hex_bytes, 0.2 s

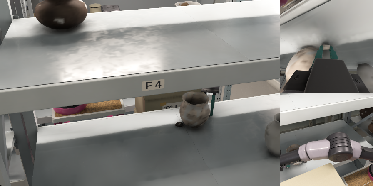R 310 807 1208, -12 86 -49, 97 1 -22, 22. Camera 830, -1 50 87, 100 2 0

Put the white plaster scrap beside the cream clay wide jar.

76D8758AE7FA7D87FEC3D
